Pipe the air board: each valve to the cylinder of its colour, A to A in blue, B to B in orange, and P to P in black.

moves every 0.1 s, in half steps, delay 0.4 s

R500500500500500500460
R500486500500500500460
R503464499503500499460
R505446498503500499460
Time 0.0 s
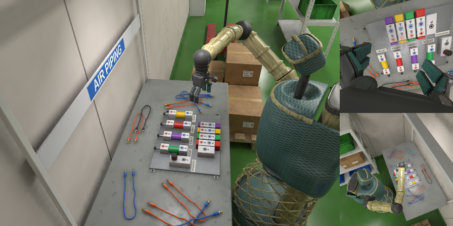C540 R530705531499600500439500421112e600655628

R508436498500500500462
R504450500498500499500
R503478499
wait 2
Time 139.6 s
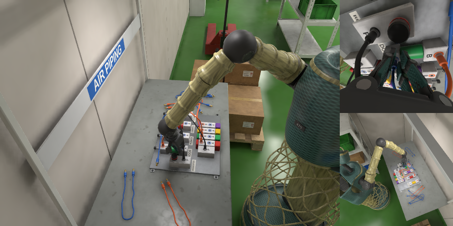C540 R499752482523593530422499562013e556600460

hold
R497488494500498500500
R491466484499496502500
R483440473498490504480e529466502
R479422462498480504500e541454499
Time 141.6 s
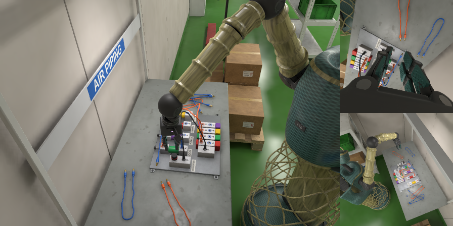C540 R491691433497599514400499490030e577569477

hold
hold
R499500502
hold
R500500500
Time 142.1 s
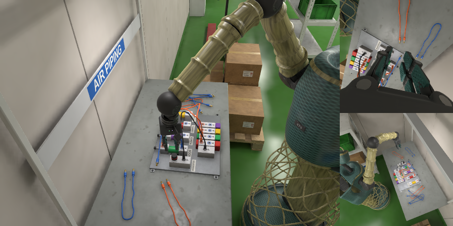C540 R491691432498599512401500489030e577568479

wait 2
B498500496
B492500483
B484500465
R504496509 B478501450
B474501440
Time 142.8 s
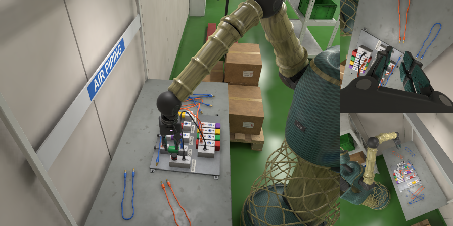C540 R491691433498599512401500490030e577568480

B472502439
R499500497 B474501443
B479501455
R500500496 B485501470
R498502495 B493500487
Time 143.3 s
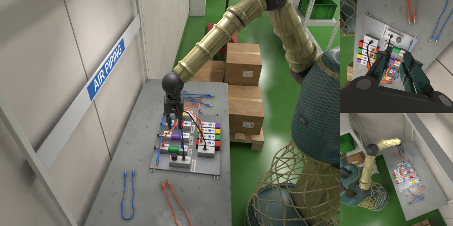C540 R496691468500599512400500506030e587568497

R498502492
hold
hold
hold
R500486500498486499500
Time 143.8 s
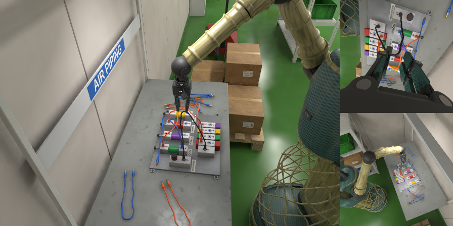C540 R505690493501599512402499518030e600568514

R495476493497472496500
R488472489497460494500
R485474485497452494500
R479480484496446495500
R475488478496440495500e469520545
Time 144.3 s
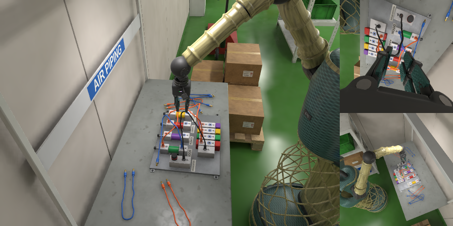C540 R504689492502599512401500511030e600568515

R472494476497440494500
R472502481497440494500
R472510481496440495500
R472516481496440495500
R473526483496440495500e455542528
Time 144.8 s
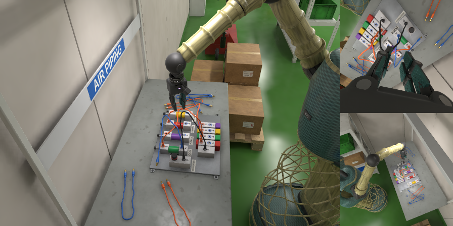C540 R499683487502600509408505461030e596570525

R471536487497440496500e454546528
R470546489497440496500
R472552489498440495500
R473558490498440495500
R473562490497440496500
